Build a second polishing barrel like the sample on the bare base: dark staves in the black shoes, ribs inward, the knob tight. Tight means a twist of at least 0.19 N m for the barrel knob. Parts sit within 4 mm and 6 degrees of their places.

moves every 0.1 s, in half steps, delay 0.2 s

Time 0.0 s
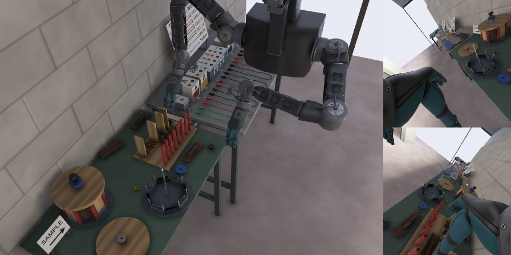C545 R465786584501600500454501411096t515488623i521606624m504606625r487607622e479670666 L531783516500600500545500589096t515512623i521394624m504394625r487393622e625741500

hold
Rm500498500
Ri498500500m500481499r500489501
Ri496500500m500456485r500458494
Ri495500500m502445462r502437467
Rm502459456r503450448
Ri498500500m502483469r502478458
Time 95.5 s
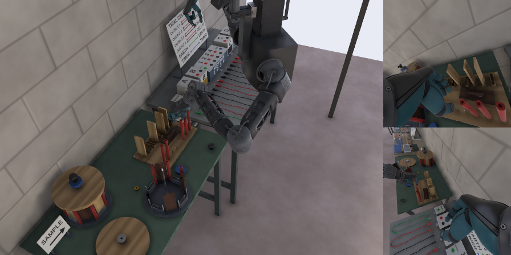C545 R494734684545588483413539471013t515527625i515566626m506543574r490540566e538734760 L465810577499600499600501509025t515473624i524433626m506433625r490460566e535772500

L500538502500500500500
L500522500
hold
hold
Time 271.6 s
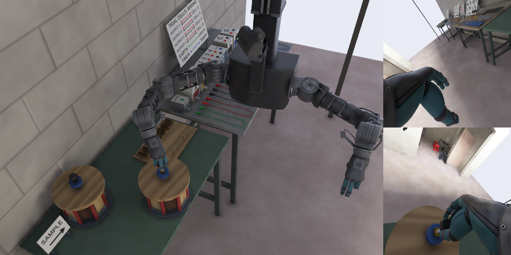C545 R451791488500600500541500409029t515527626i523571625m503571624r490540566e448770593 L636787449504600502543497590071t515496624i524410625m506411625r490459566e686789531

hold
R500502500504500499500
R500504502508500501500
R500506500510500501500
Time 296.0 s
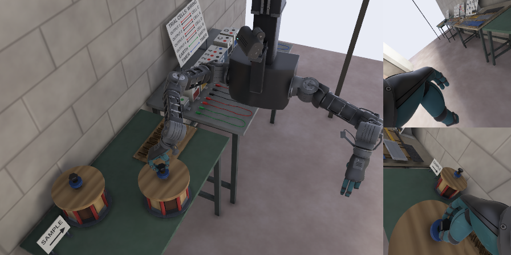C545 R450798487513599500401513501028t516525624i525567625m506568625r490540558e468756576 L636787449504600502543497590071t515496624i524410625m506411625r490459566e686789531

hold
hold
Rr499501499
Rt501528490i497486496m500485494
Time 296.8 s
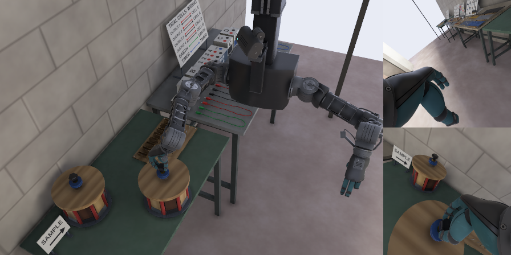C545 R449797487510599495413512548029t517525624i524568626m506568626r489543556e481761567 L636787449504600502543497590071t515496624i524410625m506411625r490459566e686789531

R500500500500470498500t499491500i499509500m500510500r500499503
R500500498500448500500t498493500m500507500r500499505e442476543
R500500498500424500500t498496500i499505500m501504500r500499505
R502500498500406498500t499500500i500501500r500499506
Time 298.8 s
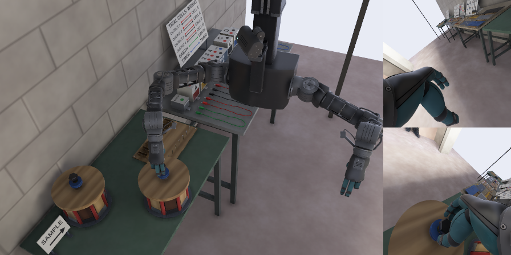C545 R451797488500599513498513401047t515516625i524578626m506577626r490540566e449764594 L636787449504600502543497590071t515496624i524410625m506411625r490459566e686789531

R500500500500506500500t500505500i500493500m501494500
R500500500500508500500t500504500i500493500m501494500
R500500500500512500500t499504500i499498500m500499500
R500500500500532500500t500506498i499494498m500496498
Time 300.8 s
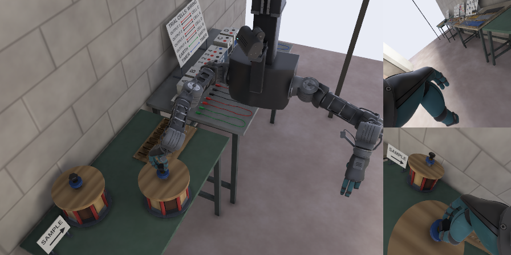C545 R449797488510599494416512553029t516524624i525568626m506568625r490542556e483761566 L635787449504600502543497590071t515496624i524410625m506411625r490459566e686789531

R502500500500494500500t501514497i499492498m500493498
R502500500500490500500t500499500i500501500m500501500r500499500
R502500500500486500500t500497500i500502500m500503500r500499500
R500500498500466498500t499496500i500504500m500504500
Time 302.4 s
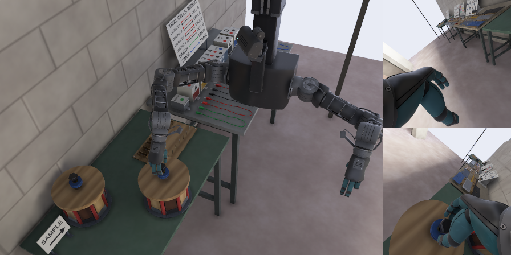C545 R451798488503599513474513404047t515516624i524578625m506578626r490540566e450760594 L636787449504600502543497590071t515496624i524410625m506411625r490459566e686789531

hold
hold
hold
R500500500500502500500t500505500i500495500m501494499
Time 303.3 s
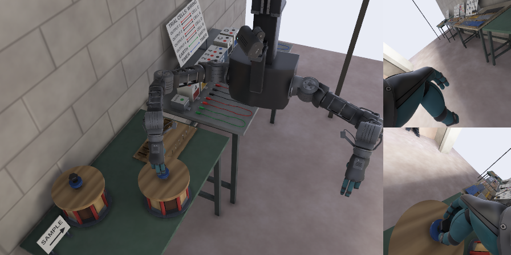C545 R451797488500599513498513401037t515521624i524573625m507572625r490540566e449763594 L636787449504600502543497590071t515496624i524410625m506411625r490459566e686789531

R498500500500532500500t500501500i500499500m500499500
R498502500500556500500t501513497i499494498m499493498r501500498
R498502500500582500500t503525492i498488496m499486495r501500497e513472494
R498500500500598500500t504533488i498483495m499482493
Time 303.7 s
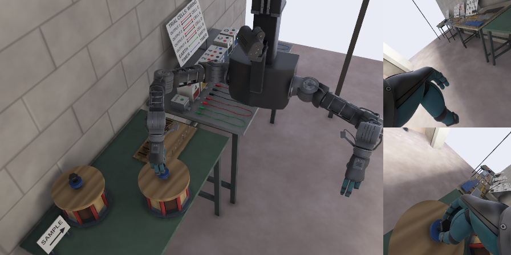C545 R451797488501599513487513402033t515522625i524570626m507571626r490540566e449762594 L636787449504600502543497590071t515496624i524410625m506411625r490459566e686789531

R496500501500608500500r500500497
R496500501500610500500t503532488i498483495m499482493r500500497e546476453
R498500500500610500500
R498500502500610500500r500500497
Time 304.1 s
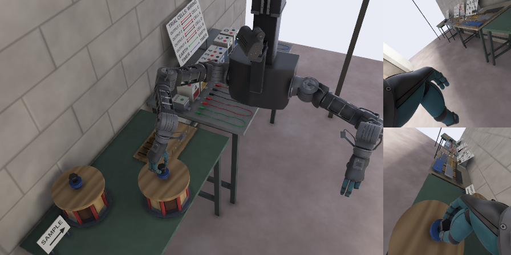C545 R450798487510599508424513437029t515525624i524569625m506569625r490540562e453757591 L636787449504600502543497590071t515496624i524410625m506411625r490459566e686789531

R498500502502610500500
R498500502502608500500r500501497e590512422
R500500502502592502500
R500500502500572502500
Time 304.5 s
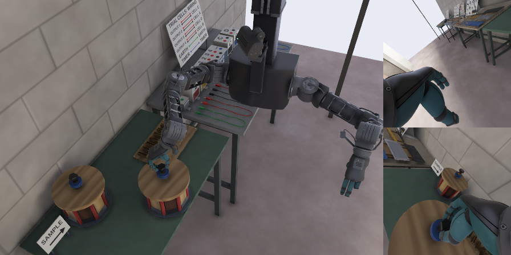C545 R450798487513599500401513508029t515525624i524569625m506569625r490540559e465756579 L636787449504600502543497590071t515496624i524410625m506411625r490459566e686789531

R500500502500542500500r499501498
R500500502500518500500
hold
hold
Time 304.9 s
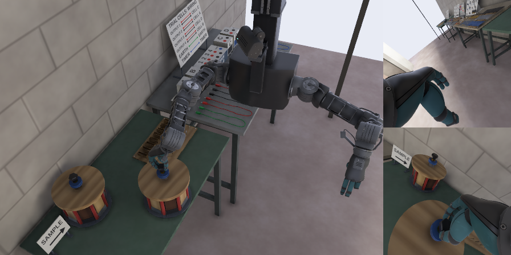C545 R449798487511599494414512549029t515525624i524569625m506569625r490542556e481760567 L636787449504600502543497590071t515496624i524410625m506411625r490459566e686789531

R500500500500496500500t502528491i498485496m500485495r500501500
R500500500500494500500t501512497i499494499m500494498
R500500500500492500500t500499500i500501500m500501500r500499500
R500500500500486498500t500497500i500503500m500503500r500499500
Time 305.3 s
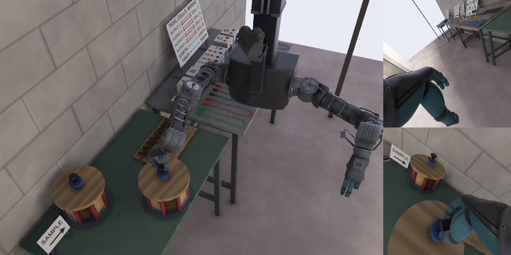C545 R449798487510599495414511549029t516525624i524569625m506569625r489543556e482761567 L636787449504600502543497590071t515496624i524410625m506411625r490459566e686789531

R500500498500466498500t499496500i500504500m500505500
R500500498500442500500t499491500i500508500m500508500r500499504
R500500498500414500500t499493500m500505500r500499505e419472566
R502500498500396498500t499496500i500503500r501498506
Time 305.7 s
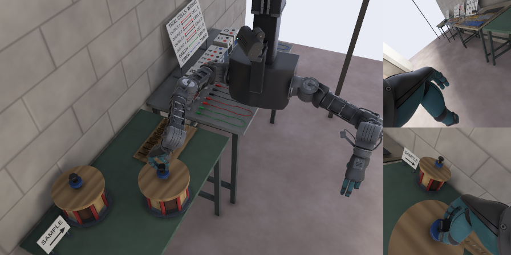C545 R450798487511599496409512539036t516522624i524572625m506572625r489542556e477759570 L636787449504600502543497590071t515496624i524410625m506411625r490459566e686789531

R502500500500388498500r501499506
R502500500500386498500t500501500e429502571
R502500500498386498500r500500503
R504500499498386498500
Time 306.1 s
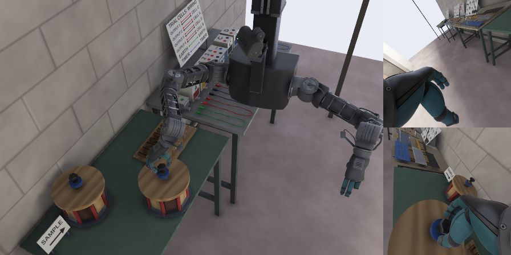C545 R450798487512599505404512473048t515515624i524578626m506577626r490540563e461755583 L636787449504600502543497590071t515496624i524410625m506411625r490459566e686789531

R502500500500388498500e463528536
R502500500500390498500
R500500498498404498500
R500502500498422498500
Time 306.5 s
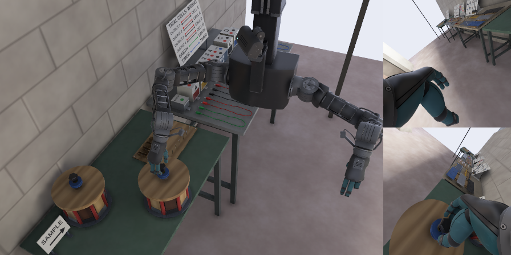C545 R451798488504599513461513409047t515516624i524578626m506577626r490540566e451759594 L636787449504600502543497590071t515496624i524410625m506411625r490459566e686789531

R500500500500452500500
R500500500500480500500
hold
hold
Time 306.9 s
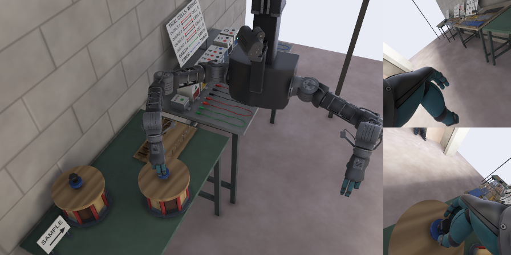C545 R451798488499599513507513401046t515516624i524578626m506577626r490540566e449764594 L636787449504600502543497590071t515496624i524410625m506411625r490459566e686789531

R500502500500502500500t500505500i500495500m500495500
R500500500500504500500
R500500500500506500500t500505500i500494500m501495500
R500500500500508500500t500504500i500494500m501495500
R500500500500508500500t500504500i500494500m500495500
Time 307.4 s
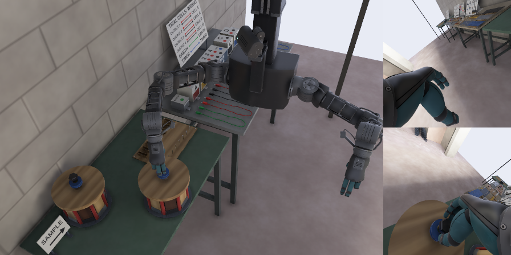C545 R451798488499599513507513401042t515518624i524575626m506575626r490540566e449764594 L636787449504600502543497590071t515496624i524410625m506411625r490459566e686789531

R500500500500512500500t500504500i500499500m500494500
R498500500500532500500t500505499i499496499m500497499e501484506
R498500500502556500500t502518495i498490497m499491496r500501498
R498500500502580500500t503530490i498484495m499485493r500500497
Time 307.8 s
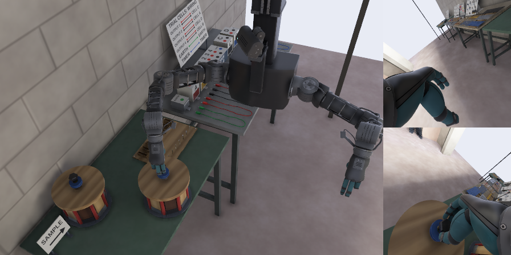C545 R451798488500599513501513401033t515522625i524570626m506570626r490540566e449764594 L636787449504600502543497590071t515496624i524410625m506411625r490459566e686789531

R498500500500598500500t504532488i498482495m499483493r500500497e520466487
R496500501500608502500t504532488m499483493r500500497
R496500501500610502500r500500497
R496500501500612500500i497482494r500500497
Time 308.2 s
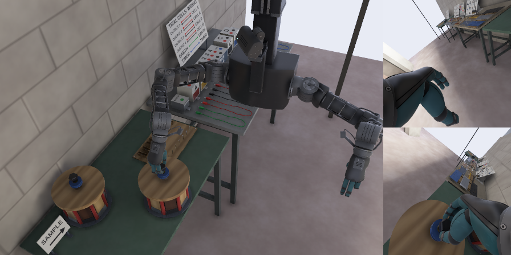C545 R451798487505599512460513410030t515525624i524569625m506569625r490540563e451759594 L636787449504600502543497590071t515496624i524410625m506411625r490459566e686789531

R496500503500612500500r500500497e562488438
R498500502500610502500
R499498504502606502500t503532488i498482495r500501498
R501498504500592500500
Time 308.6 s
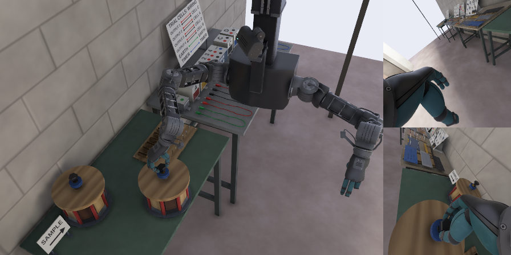C545 R450798487512599504405513473029t515525624i524569625m505569625r490540559e461755584 L636787449504600502543497590071t515496624i524410625m506411625r490459566e686789531

R500500502500574500500
R500500502500542500500t502532488r500501499
R502498502502516500500
hold
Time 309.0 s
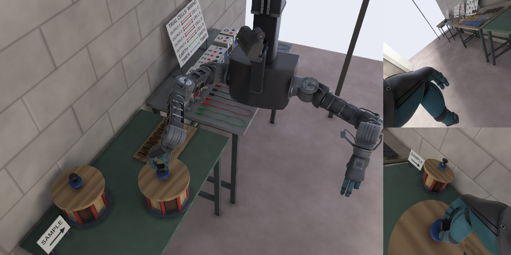C545 R449798487511599496408512537029t516525624i524569625m505568625r490541557e476758571 L636787449504600502543497590071t515496624i524410625m506411625r490459566e686789531

Rr499501499
R500500500500498500500t501525492i498486496m500487496r500501499
R500500500500496500500t500509498i499495499m500496499r501500500
R500500500500494500500t500499500i500501500m500501500r501499501
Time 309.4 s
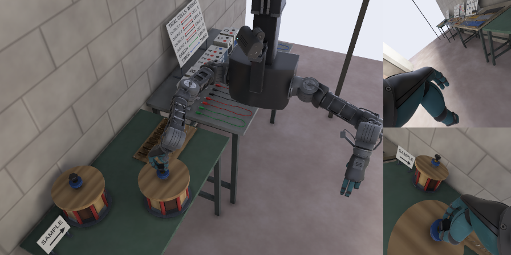C545 R449798487511599495411512544029t516525624i524569626m506569625r490543556e479760568 L635787449504600502543497590071t515496624i524410625m506411625r490459566e686789531

R500500500500492500500t500497500i500503500m500503500r500499501
R500500500500486500500t500495500i500505500m500505500
R500500500500466500500t499491500i500508500m500509500r500499504e460480530
R500500498500442498500t499494500i500506500m500506500r500499505
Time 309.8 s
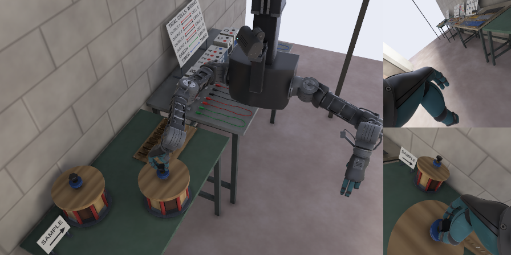C545 R450798487511599496409511541035t516522624i524572626m506571626r490542557e478759569 L636787449504600502543497590071t515496624i524410625m506411625r490459566e686789531

R500500498500418498500i500503500m500502500r500499506
R502500498500400498500r500499505e424486572
R504498499500390498500t500501500i499499500r500500504
R502500500500388498500m501500500e435502568
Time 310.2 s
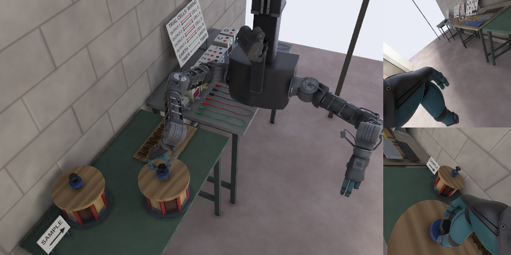C545 R450798487512599502401512497047t515516624i524578626m506578626r490540562e468756577 L636787449504600502543497590071t515496624i524410625m506411625r490459566e686789531

R502500498498388498500
R502498500498388498500
R502500500500388498500
R502500500500392498500e478530517
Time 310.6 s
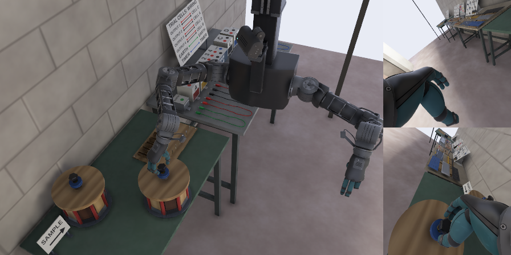C545 R450798488508599510432513428046t515516624i523577626m507577626r490541565e454756590 L636787449504600502543497590071t515496624i524410625m506411625r490459566e686789531

R502502500498406498500
R500500500498424498500
R500500500500456500500
R502500500500482500500
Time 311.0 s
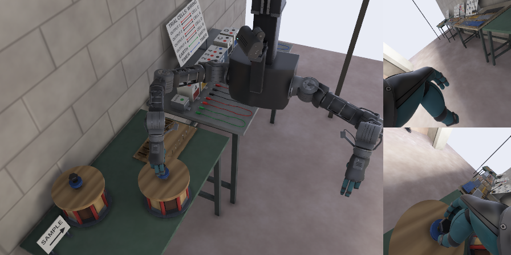C545 R451798488500599513496513401046t515516624i523577626m507577626r490541566e449762595 L636787449504600502543497590071t515496624i524410625m506411625r490459566e686789531

hold
hold
R498500500500504500500t500505500i500494500m500494500
hold
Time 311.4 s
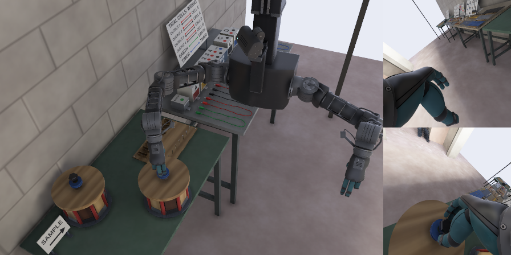C545 R451798488499599513509513401046t515516624i523577626m507577626r490541566e449764593 L636787449504600502543497590071t515496624i524410625m506411625r490459566e686789531

R500498500500506500500i500494500m500494500
R500498500500506500500t500504500i500494500m500494500
R500500500500508500500t500504500i500498500m500494500
R500502500500512500500t500504500m500499499
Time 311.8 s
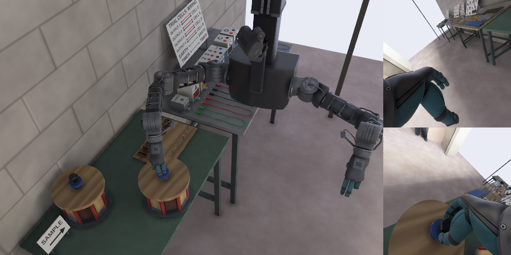C545 R451798488499599513506513401035t515521624i523571626m507571626r490541566e449764594 L636787449504600502543497590071t515496624i524410625m506411625r490459566e686789531

R498500500500532500500t500505499i500494499m499496498
R498502500500556500500t502518495i499488497m499490496r500500498e501478510
R498500500500582500500t503529490i498482495m499483494r500500497
R498500500500598500500t504532488i498482494m499482493
